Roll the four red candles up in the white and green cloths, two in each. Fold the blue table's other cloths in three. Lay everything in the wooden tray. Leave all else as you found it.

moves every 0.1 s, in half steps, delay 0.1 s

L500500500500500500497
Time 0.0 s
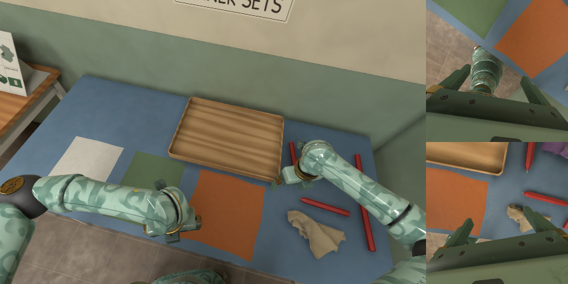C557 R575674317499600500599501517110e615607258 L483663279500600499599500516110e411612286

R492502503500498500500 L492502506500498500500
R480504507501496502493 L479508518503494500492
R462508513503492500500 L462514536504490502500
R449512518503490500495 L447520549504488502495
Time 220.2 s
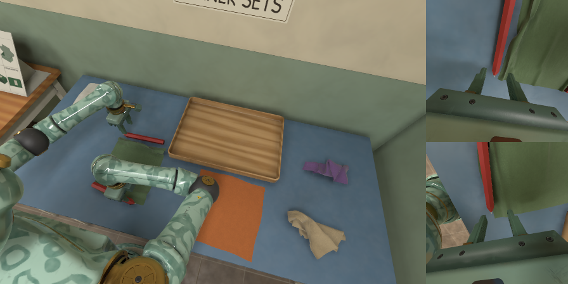C557 R433700317501600501523499597045e502658307 L414702391500600500477500403045e361655344

hold
R486500501500502500497 L509500496502498499497
R468500504500506500496 L521500495502498499496
R453502507500508500500 L531502492
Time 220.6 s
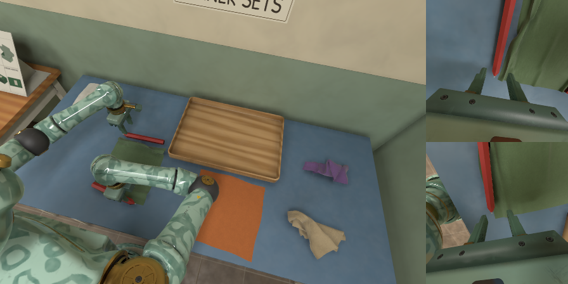C557 R431700317500600500524499597041e499658309 L415702391501600500478500403041e362655343

R445502510498510501500 L537504493500498500497
R444506509498510501500e447508512 L538508492
R450508507501510502495e450512507 L534508492501498502500
R458510506501510502500e460512502 L530510493501498502500
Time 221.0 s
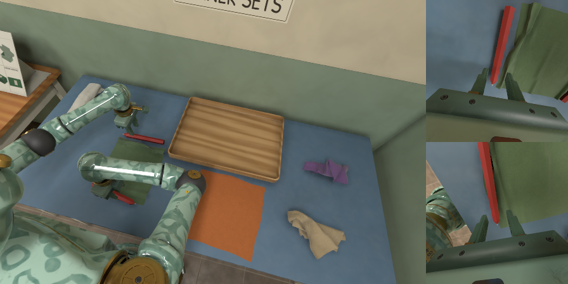C557 R420701319500600499531501595035e488659312 L423704389500600500478500402038e369654343

R465514503501510502500 L525512494500498500497
R474520502500508500500 L519518496
R481524501500504500500 L515526497502498499500
R485534503 L510538497
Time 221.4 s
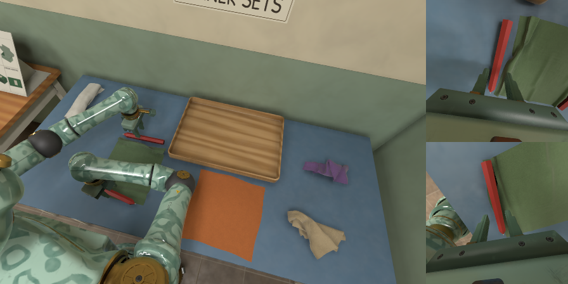C557 R413705320500600499537500593036e482661311 L428707388500600500480500402035e373655342

R488546501 L509544498
R493542500 L506542498
R497532500e496530481 L504532499
R499518498 L502516499
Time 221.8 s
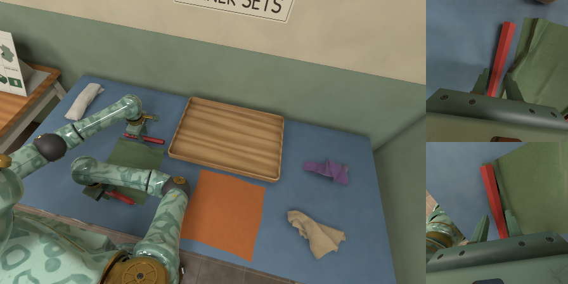C557 R411714321500600500537500593036e480668307 L430716388500600501480500402035e376657340

hold
hold
hold
R500498500500502500496 L500500500500500500496
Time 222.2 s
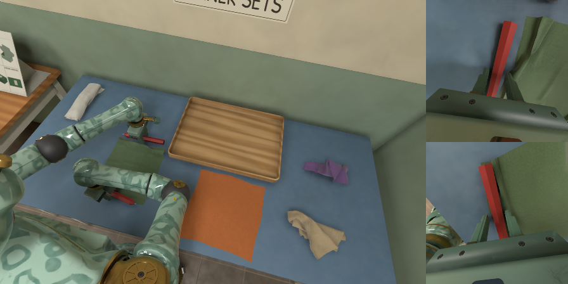C557 R411715321500600500537500593036e480669307 L430718388500600501480501402035e376658340

hold
R500498500500500500496 L500498500500500500496
hold
R500500497500500500496 L500498500500500500496
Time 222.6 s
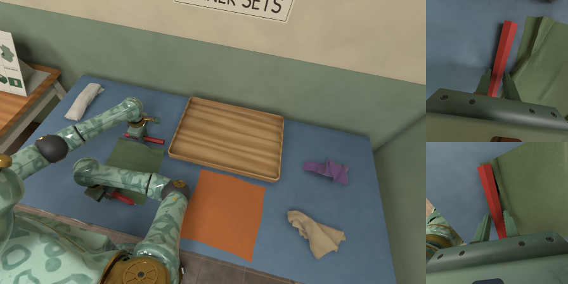C557 R411715321500600500538500593029e480669307 L430718388500600501480501402027e376658340

hold
R500500500500500500496 L499498498500500500496
hold
hold
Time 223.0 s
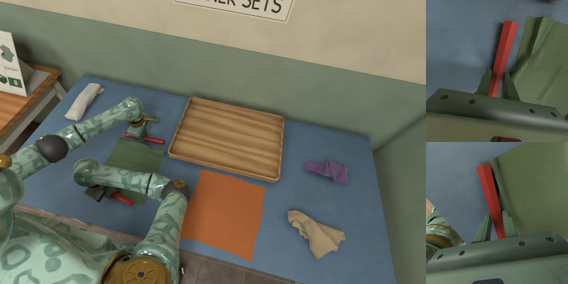C557 R411715321500600500538500593024e480669307 L430718388500600500480500402024e376658340

L502500499
hold
hold
hold
R499488498 L500488500
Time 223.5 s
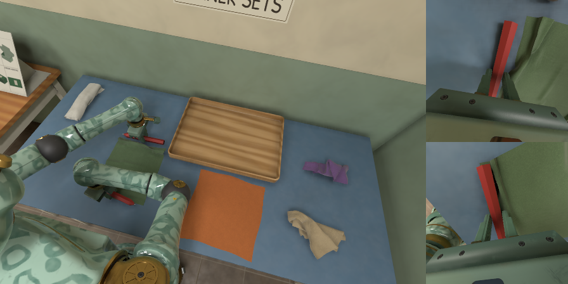C557 R411715321500600500538500593024e480669307 L430718388500600500480500402024e376658340

R500476497 L500478500
R500470497 L499468498
R503470500500498500500 L500466497
R503478508500494500500 L499472498
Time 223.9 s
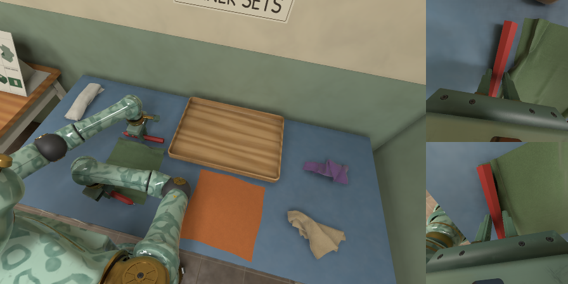C557 R411711321500600500538500593024e481665309 L430713388500600501480501402024e375656341

R507488517500492500500 L499480498500502500500
R511494529500490500500 L497486500
R514496539500490500500 L494488499498502501500
R517496547500490500500e505502496 L493488500498504501500
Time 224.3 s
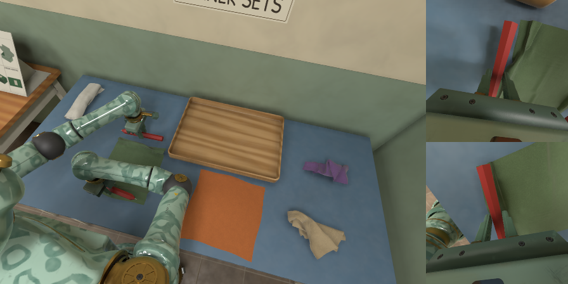C557 R413708326500600500532500595024e482663310 L429709388500600501479501402024e374655341

R517498547500490500500 L493488500
R516498543502490499500 L493488500
R514500537502490499500 L490488500499502498500
R511512529 L483486500
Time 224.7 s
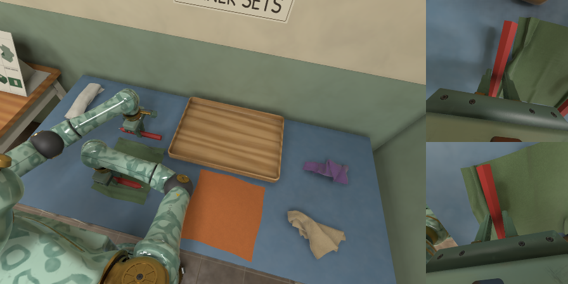C557 R416708336500600500524500597024e482663310 L428707388500600500478500403024e373655342

R507524522 L474486499
R505524516 L474488499
R504520509 L479490498
R502512503
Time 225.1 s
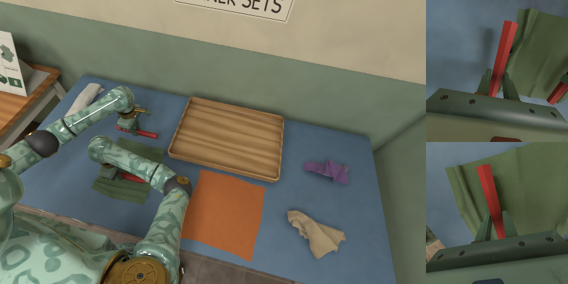C557 R418712340500600500523500597024e482666308 L423704389500600500477500403024e367655343

hold
hold
L499498498
hold
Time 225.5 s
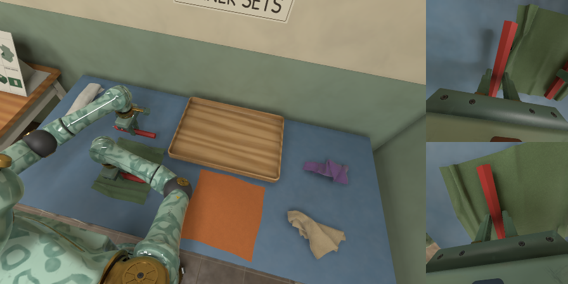C557 R418714341500600500523500597024e481666308 L422704388500600500477500403024e367655343

hold
R500502500
R500504500
R499504498
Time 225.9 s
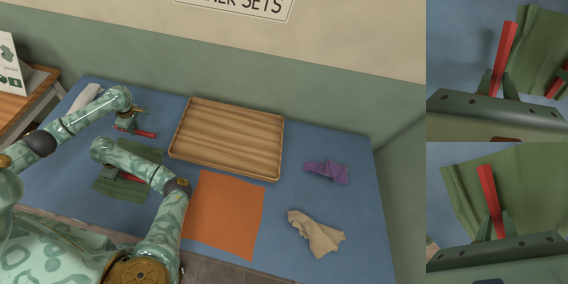C557 R418714341500600500523500597024e481666308 L422704388500600500477500403024e367655343

R499504498
R499504498
R500504497
R500504497
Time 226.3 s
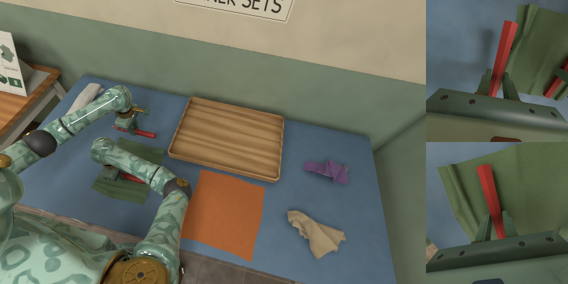C557 R418715341500600500523500597024e481667308 L422704388500600500477500403024e367655343

R500504500
R499498498
hold
hold
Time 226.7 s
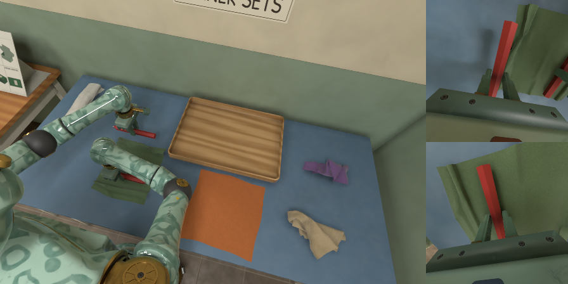C557 R418715341500600500523500597024e481667308 L422704388500600499477500403024e367655343

hold
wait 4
R500500500500500500512
hold
hold
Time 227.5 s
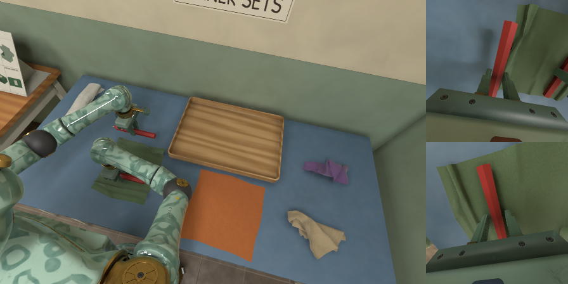C557 R418715341500600500523500597036e481667308 L422704388500600500477500403024e367655343

hold
hold
hold
R502476499
R505454496
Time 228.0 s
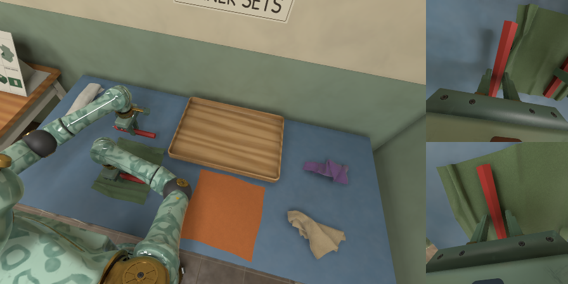C557 R418714341500600500523500597036e482666308 L422704388500600499477500403024e367655343

R516448491
R530456483500500500497
R551468468
R566480451
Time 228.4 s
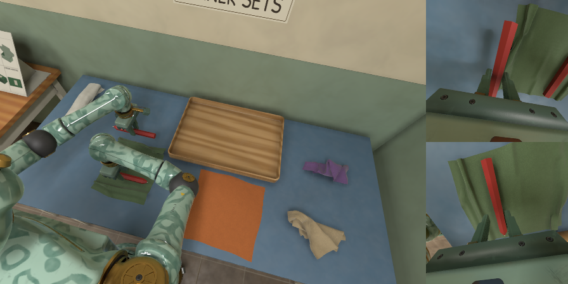C557 R424704337500600501523500597033e490660310 L422704388500600499477500403024e367655343

R578486440e587496473
R581488435500500500497e588496465
R578490438e583492461
R571490441e573490464
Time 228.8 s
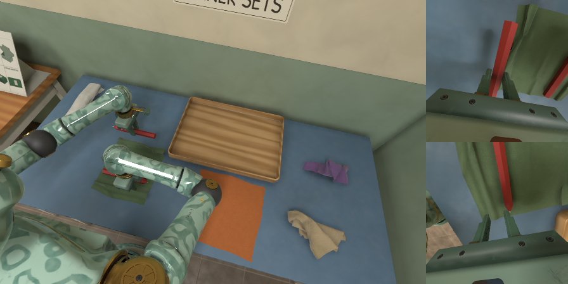C557 R441701323499600501523499597030e509659303 L422704388500600500477500403024e367655343

R553492451e556492469
R538496464
R520498480
hold
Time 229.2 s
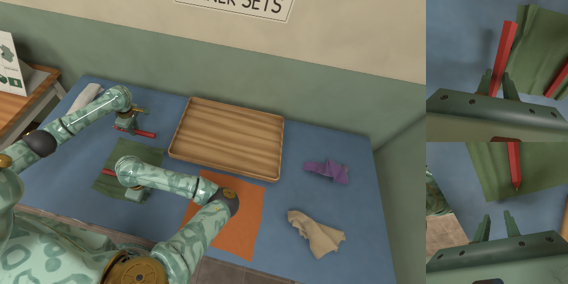C557 R449700316499600501523499597030e517658298 L422704388500600500477500403024e367655343

hold
hold
L499498486
L500498470
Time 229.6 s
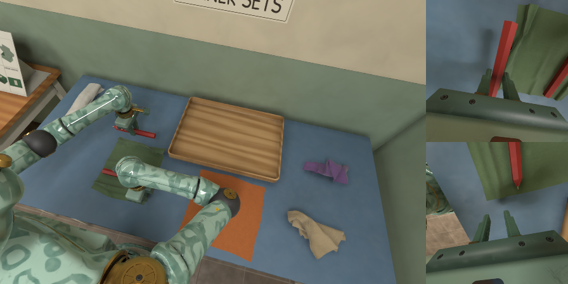C557 R449700316500600500523500597030e518658298 L422704388500600500477500403024e367655343

L500500453
L501500440
L500502436
L500502436
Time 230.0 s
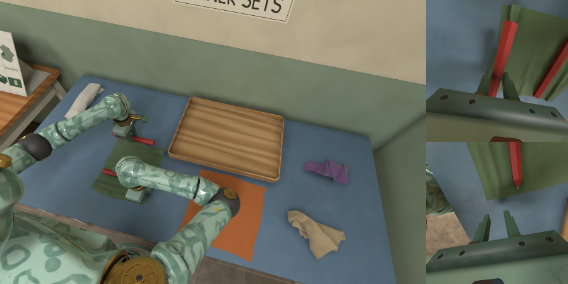C557 R449700316500600500523500597030e518658298 L422704376501600501477501403024e360660341

L501502437
L499502438
L499502438
L498506440
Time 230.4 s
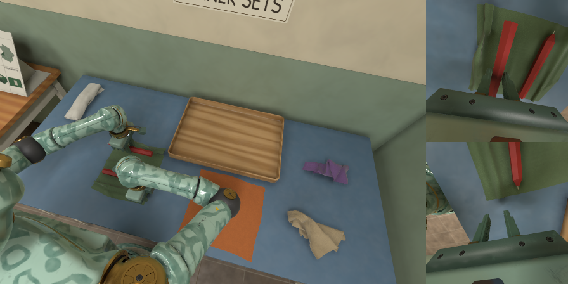C557 R449700316500600500523500597030e518658298 L422705363501600501477501403024e355662340

L497512435498500501500e486516488
L497520435
L499530448
L501538467
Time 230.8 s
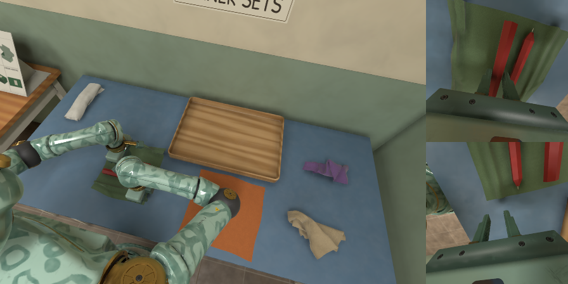C557 R449700315500600500523500597030e518658297 L422708351500600500477500403024e352665338

L501538484
L501532494
L500518500
hold
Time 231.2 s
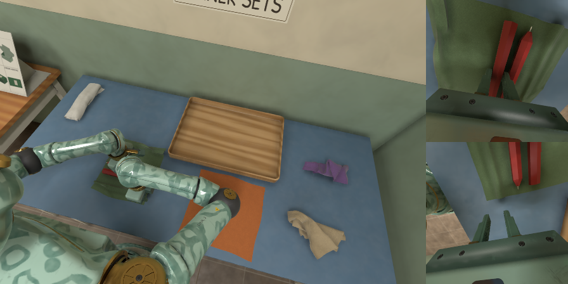C557 R449700316500600500523500597030e518658297 L422716348500600500477500403024e352671334

hold
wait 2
L500502500
L500504500
L502504499
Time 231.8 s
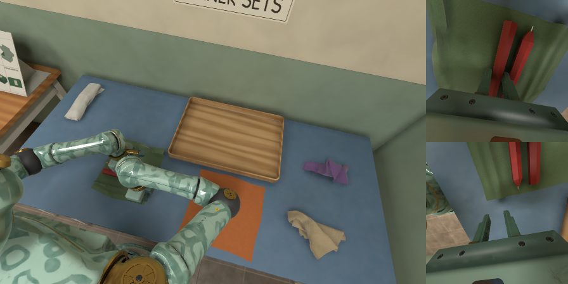C557 R449700316500600500523500597030e518658297 L422716349500600500477500403024e352671333

L500504497
L499504498
L499504498
L499498498
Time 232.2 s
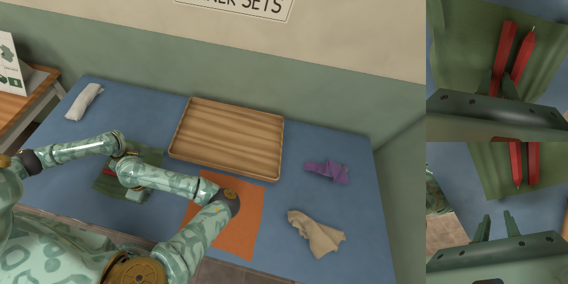C557 R449700315500600500523500597030e518658297 L422717348500600500477500403024e352671333

hold
hold
hold
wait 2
L500500500500500500490
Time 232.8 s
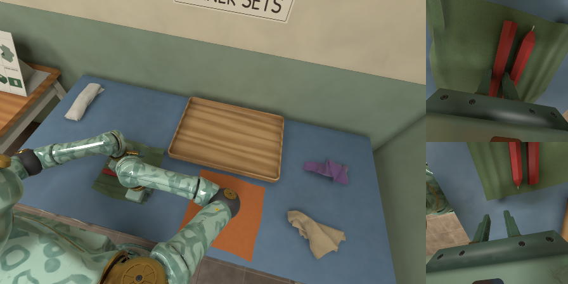C557 R449700316500600500523500597030e518658297 L422717348500600500477500403024e352671333

hold
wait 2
L500500500500500500510
L500500500500500500505
hold
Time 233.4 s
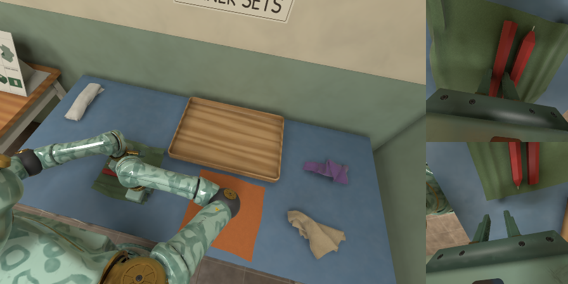C557 R449700316500600500523500597030e518658297 L422717349500600500477500403031e352671333

hold
hold
hold
L499482498
R497500500 L498466497
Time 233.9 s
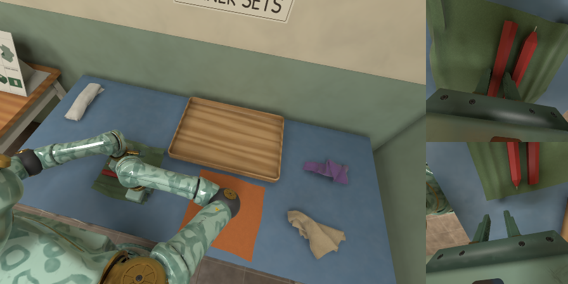C557 R449700316500600500523500597030e518658297 L422717348500600500477500403029e352671334

R494500499 L496458498
R493502500 L489460495
R490504500 L475470489
R486506501 L459480481
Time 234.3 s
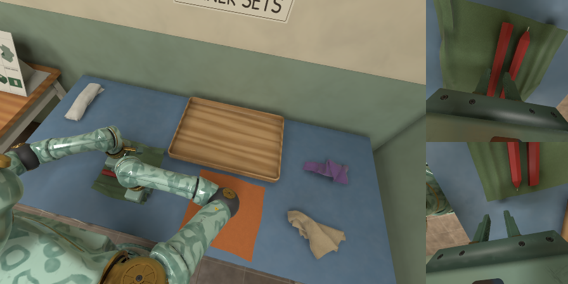C557 R448701316500600500523500597030e516658298 L420708348500600500477500403029e349666337

R480508503 L442488475
R475508503 L435492469e436498487
R474510505 L436496463
R474510505 L442498458
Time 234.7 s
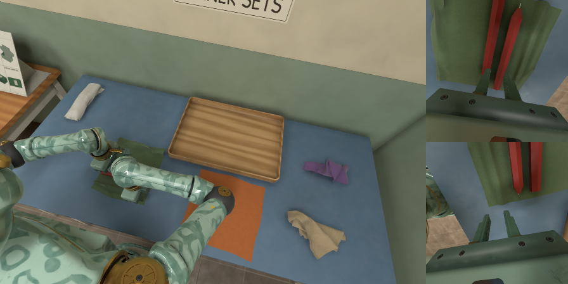C557 R444702316500600500523500597030e513659300 L410706343501600500477500403029e339665336

R470512502 L447506452
R470514502 L455514449
R472520503 L465522456
R477526502e475526493 L476528468
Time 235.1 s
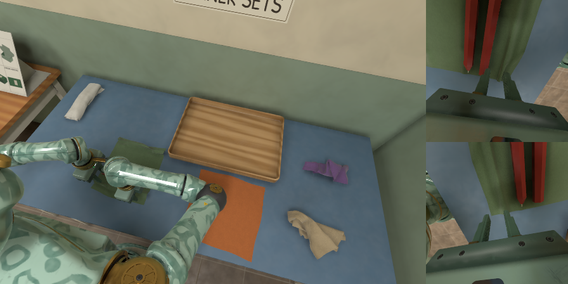C557 R438706318500600500523500597030e506662302 L397708332501600500477500403029e325665330

R486530501e482530486 L487532479
R493530500e491528484 L495532489e495526476
R500518500 L498520497e501518484
R500506500 L500506500
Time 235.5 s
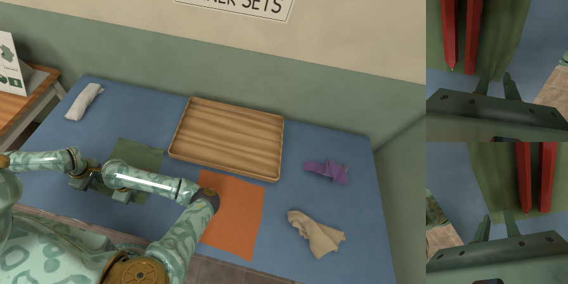C557 R435712318500600500523500597030e503668300 L395714328500600500477500403029e323670325

hold
hold
R502506499 L501506502
R502512499 L501514502
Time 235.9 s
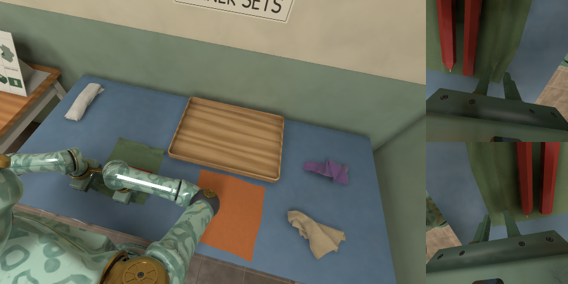C557 R435713318500600500523500597030e503668299 L395715329500600500477500403029e323670325

R502514499 L500516503
R500514500 L500512503
L500508500
hold
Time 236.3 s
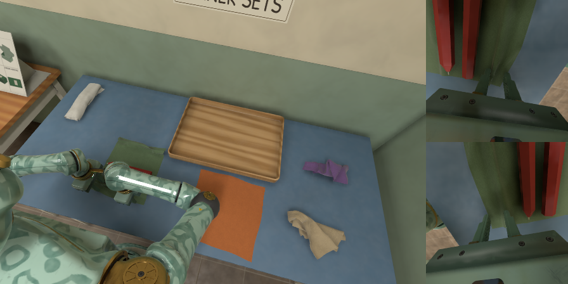C557 R435716318500600500523500597030e503670298 L395718329500600500477500403029e323672324

hold
hold
R500500500 L500500500
R500504500 L500502500
L500504500
